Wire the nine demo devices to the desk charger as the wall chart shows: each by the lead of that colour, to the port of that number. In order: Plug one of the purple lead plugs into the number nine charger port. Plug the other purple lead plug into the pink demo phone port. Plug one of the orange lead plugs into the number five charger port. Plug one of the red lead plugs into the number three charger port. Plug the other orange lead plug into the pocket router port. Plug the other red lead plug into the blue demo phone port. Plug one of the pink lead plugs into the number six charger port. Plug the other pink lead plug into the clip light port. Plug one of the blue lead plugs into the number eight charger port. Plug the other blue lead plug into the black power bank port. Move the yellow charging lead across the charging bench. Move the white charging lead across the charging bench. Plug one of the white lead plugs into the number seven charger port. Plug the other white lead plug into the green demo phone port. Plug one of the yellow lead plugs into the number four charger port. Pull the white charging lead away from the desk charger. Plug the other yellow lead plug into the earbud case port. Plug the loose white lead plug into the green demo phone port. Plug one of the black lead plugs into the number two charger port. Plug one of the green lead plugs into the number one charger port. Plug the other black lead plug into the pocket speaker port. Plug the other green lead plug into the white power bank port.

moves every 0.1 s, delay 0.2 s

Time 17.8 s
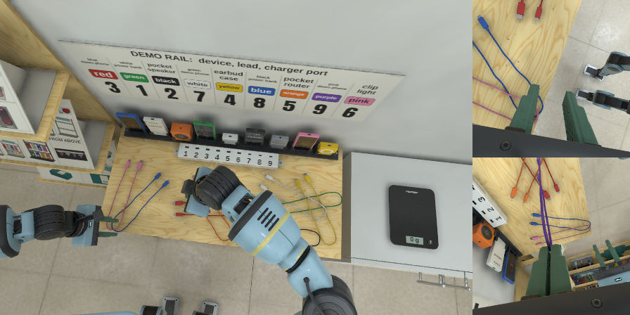C573 R467708284459591511474500404001e542664221 L405749265542591501503500400030e314674237

hold
hold
hold
R507501504500504500500
R513502507500508500500
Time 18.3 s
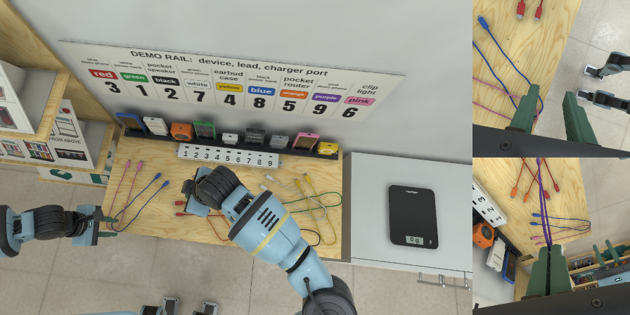C573 R467708284459591511474500404001e542664221 L405749265542591501503500400030e314674237

R514501507500509500500
R514501507500509499500
R524503514500515499500e507497492
R537505520500523500500e511497488
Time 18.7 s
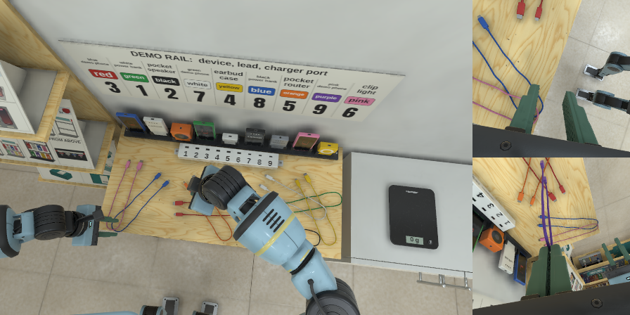C573 R472709286460591515463500407001e545664219 L405749265542591501503500400030e314674237

R544505523500526500500e511499489
R545506523500527500500e509500491
R544507523500527499500e508500491
R539513519500525499500e506501494
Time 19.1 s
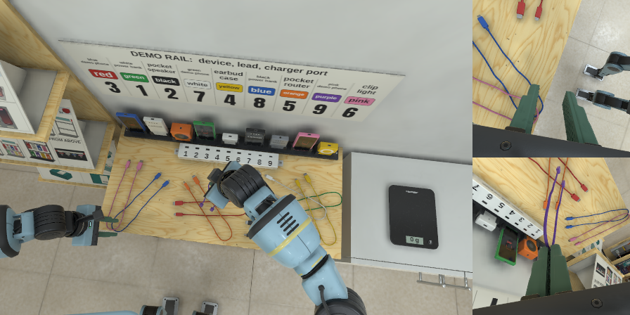C573 R488710295468591527434499425001e549663215 L405749265542591501503500400030e314674237

R517522508500518499500e503502498
R493532496500509500500e501504501
R475533488500503500500e497502504
R467529483
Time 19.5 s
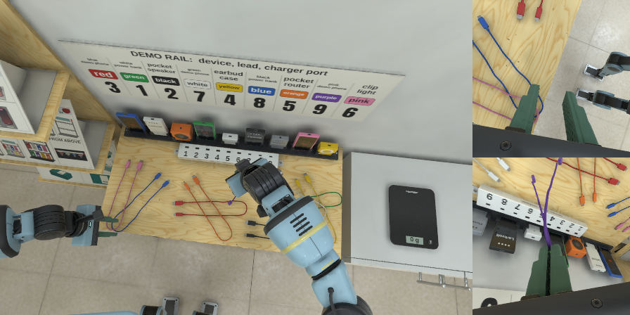C573 R501716301478591536414499448001e550664214 L405749265542591501503500400030e314674237

R464528481
R464529481
R465530482
R466530483e482499515
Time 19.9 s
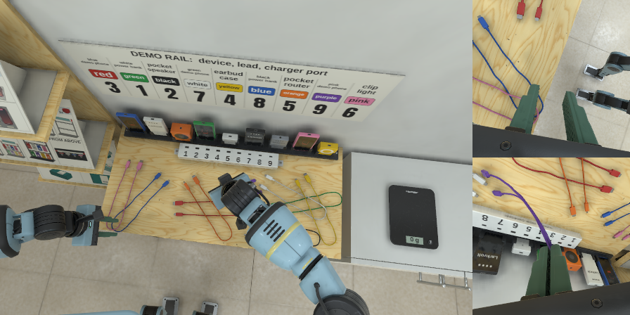C573 R486732293479591536413500451001e547665218 L405749265542591501503500400030e314675237

R468532483e480500516
R468534484e481508518
R471537485e485521520
R472536486e485524519 Le500500500
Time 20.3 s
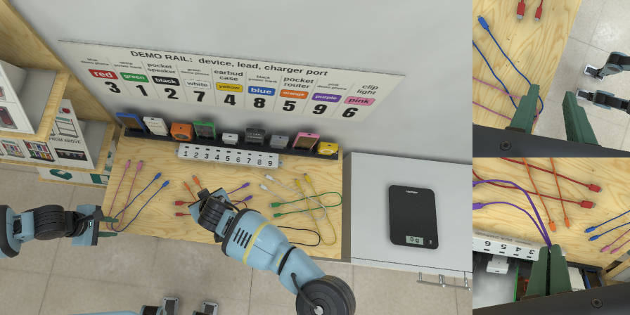C573 R473744287479591537413500451001e541665223 L405749265542591501503500400030e314674237

R473537486e480522519
R473538486
R473539486
R475537487
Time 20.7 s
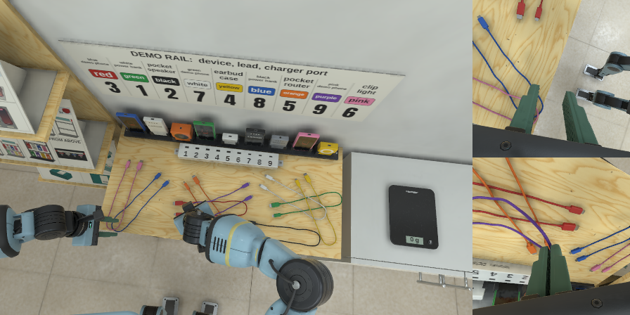C573 R460760281479591536413500451001e533674232 L405749265542591501503500400030e314675237

R478531488
R483524491e482518509
R487518493
R491513495500500500521
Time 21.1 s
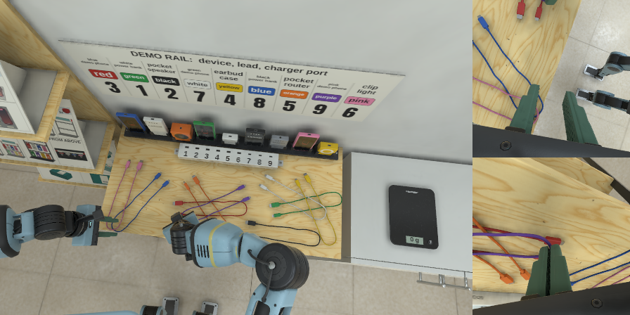C573 R449776275479591536413499451001e524686239 L405749266542591501503500400030e314675237

R496506498
R499502499
R500500500
hold
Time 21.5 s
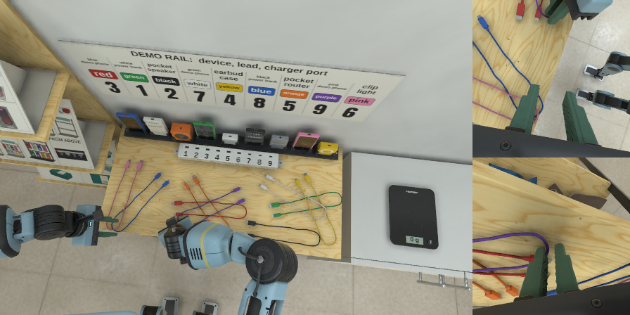C573 R444782273479591537413500451018e519690241 L405749265542591501503500400030e314675237

hold
hold
R501485500500500500506
R503470501500502500500
R511464505501514501500e509476494
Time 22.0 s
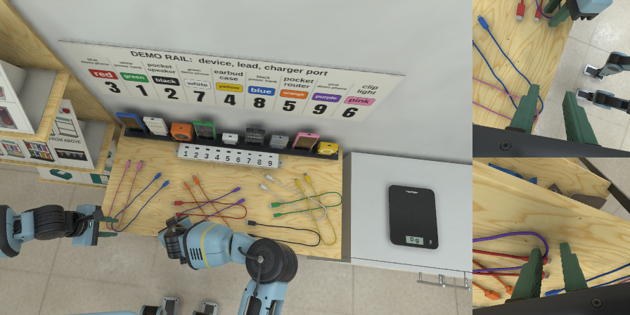C573 R444782273479591536413500451022e520689240 L405749265542591501503500400030e314675237

R521465509501527502500e510480493
R532473513500533502500e514487492
R539483515500534502500e516494492
R542492515500534502500e515498493
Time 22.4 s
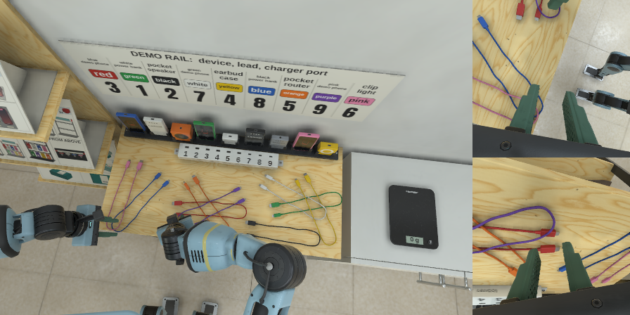C573 R451766276488590542403498476028e525680237 L405749265542591501503500400030e314675237

R543496516500533501500e513500494
R542498515499533500500e511501495
R541498513499533500500e508500496
R541499513499533500500e506501497
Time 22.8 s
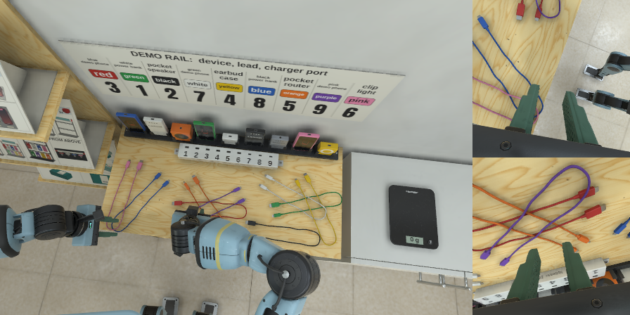C573 R468763282505590544402495521028e530680235 L405749265542591501503500400030e314675237

R541501512498533499500e503503499
R539505511498533498500e499507502
R536512510497532498500e496511504
R527519507497526498500
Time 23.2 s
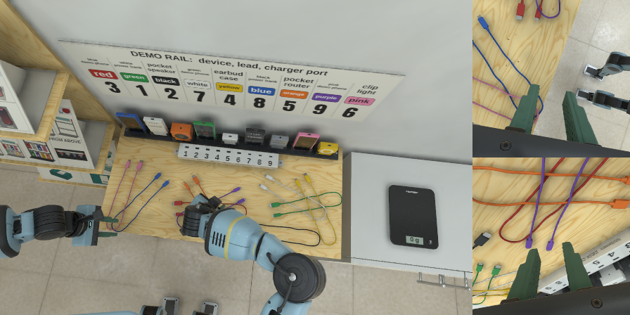C573 R486762287525591534425495566028e533681233 L405749265542591501503500400030e314675237

R518524504498518498500
R509526502499509498500
R504521501500503499500
R501512500
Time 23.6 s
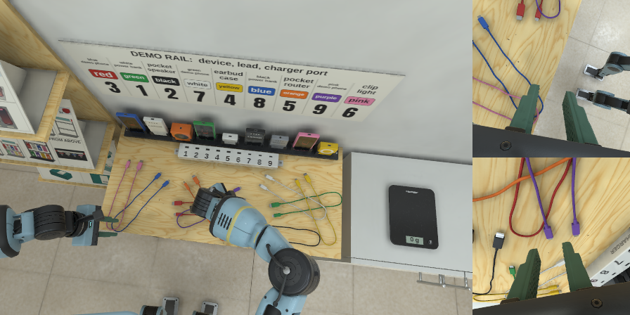C573 R498770290537591518457500590028e531687235 L405749265542591501503500400030e314675237

hold
hold
hold
R505504502501499500495
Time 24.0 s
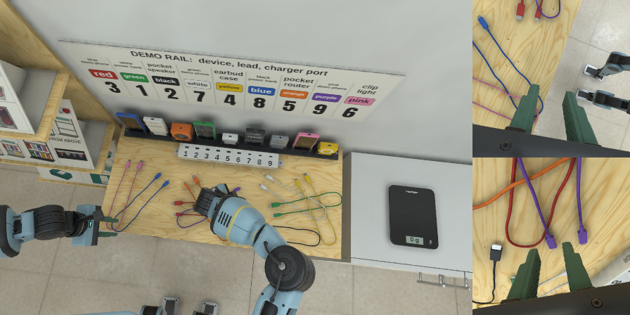C573 R499776291539591517460501591028e530691236 L405749265542591501503500400030e314675237

R509508504501497500500
R510512503500496500500
R509514503500496500500
R506513502e501505500
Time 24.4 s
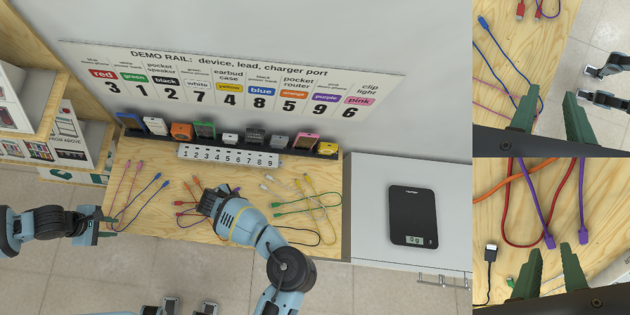C573 R502778292538590519457500590023e531692236 L405749265542591501503500400030e314675237

R503510501e498503501
R500507501
R500505500
hold
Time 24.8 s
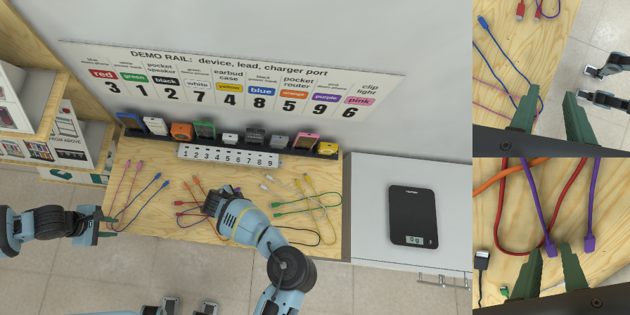C573 R504783293538590520455500589024e531695236 L405748265542591501503500400030e314674237

R501505500
hold
hold
R501505500500500500476
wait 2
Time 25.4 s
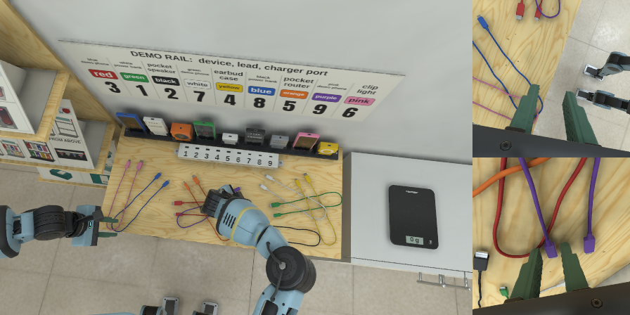C573 R504783293538590520454500589024e531695236 L405749265542591501503500400030e314675237

R499505501
R499498501500499501500
R499486501500497501500
R499479502499489500500
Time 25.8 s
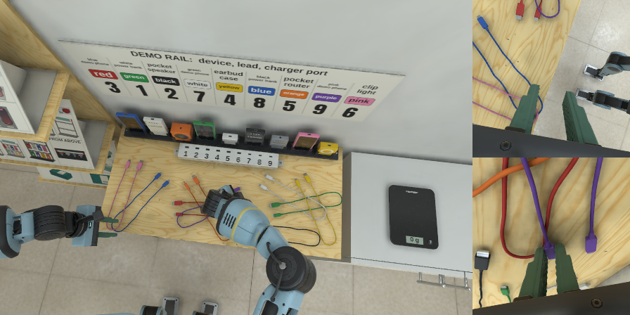C573 R504783292539590519455500589011e531695236 L405749265542591501503500400030e314675237

R499480502497477499500e511483493
R498486501495469498500e512484492
R498487502495467498500e513486491
R499486502496467497500e512487491
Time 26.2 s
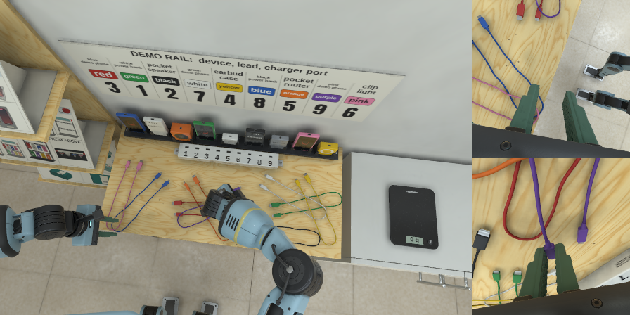C573 R504776293535591524439502579011e535690234 L405749265542591501503500400030e314675237

R499486502498467495500e515493489
R499486502499466494500e517499488
R500487503499467493500e513496490
R501486504500467492500e511490490
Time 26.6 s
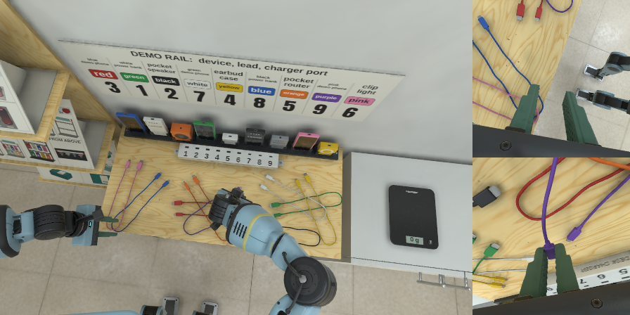C573 R503770294525591534408511538011e541685229 L405749265542591501503500400030e314675237

R502487505501468490500e513495489
R504488506502468489500e513500489
R505490507502469488500e511498490
R507490509503469487500e511500490
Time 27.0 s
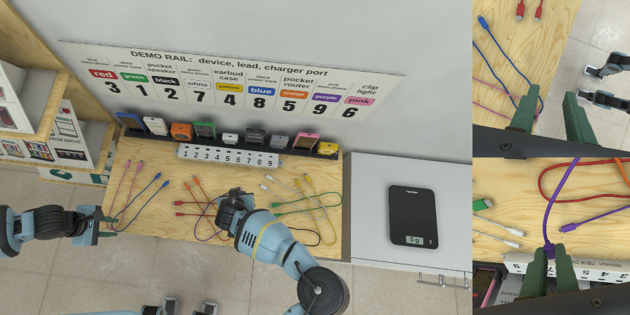C573 R504764295517588545403524490011e546682225 L405749265542591501503500400030e314675237

R508493510504469485500e512505490
R509494511505470484500e509503492
R510497511505471483500e509505492
R510497511505472481500e508505493
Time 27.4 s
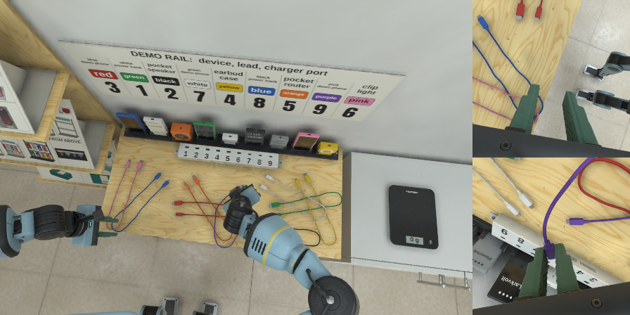C573 R507760299511583555426543449011e552683220 L405749265542591501503500400030e314675237

R510498511505473480500e507507494
R510499511505474479500e506507495
R511499511506475478500
R510500510506475478500e504505496
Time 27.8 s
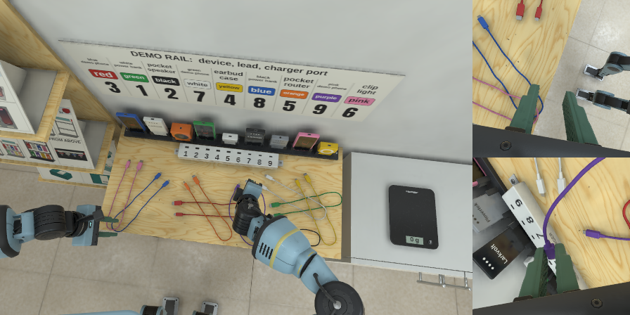C573 R511759304508576564468563429011e555685217 L405749265542591501503500400030e314675237

R510500510506476477500e504506496
R510502510506478475500e504510497
R510503510505479474500e503509498
R510503510505480474500e502511499
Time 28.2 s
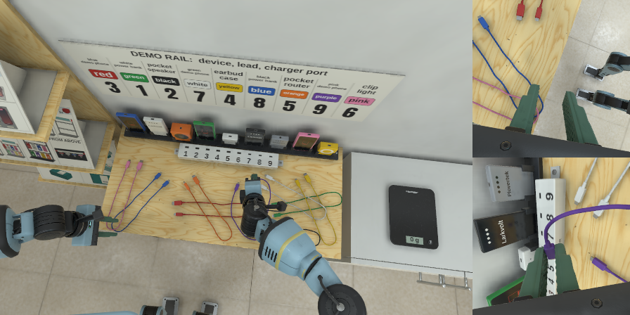C573 R516758309507566574526571434011e557689215 L405749265542591501503500400030e314675237

R509503509505480473500e501506499
R509506508505481472500e500508501
R508505509505482472500e499509502
R508507508504484471500e499512502
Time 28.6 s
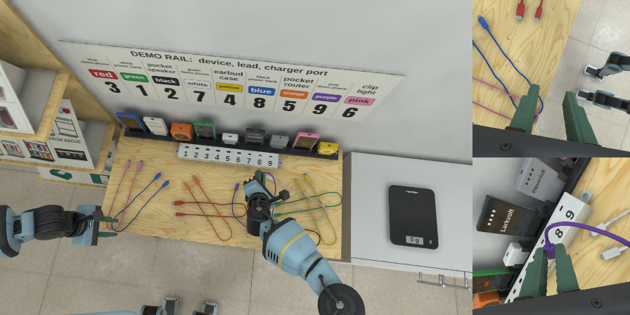C573 R520760313509557581570554454011e557692215 L405749265542591501503500400030e314675237

R508505508504484471500e499510501
R507508506503486473500e498511502
R507508506503489477500e499512501
R508511507502493484500e498512502
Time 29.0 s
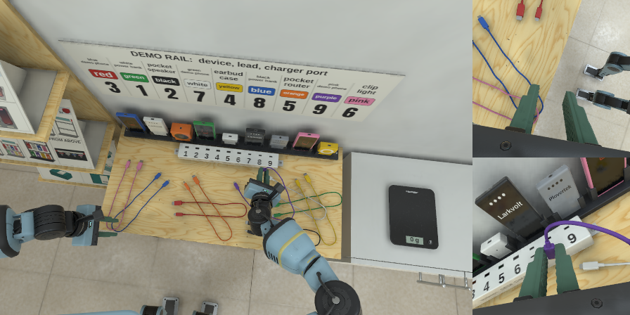C573 R524762317512549586594523474011e557696216 L405749265542591501503500400030e314675237

R509514507
R507512506
R504507503500500500500
hold
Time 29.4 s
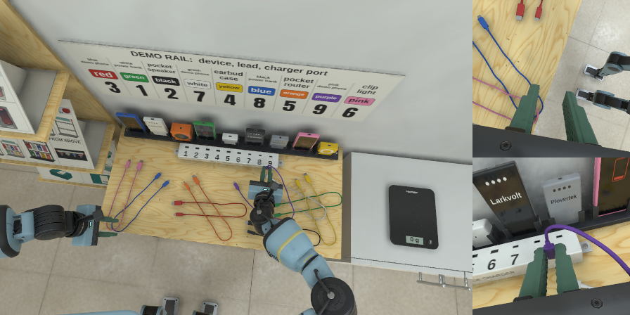C573 R528768320513544589599500485011e555701217 L405749265542591501503500400030e314675237

hold
hold
R502499507499500500500
R504499515498499500500
R505499521498499500500
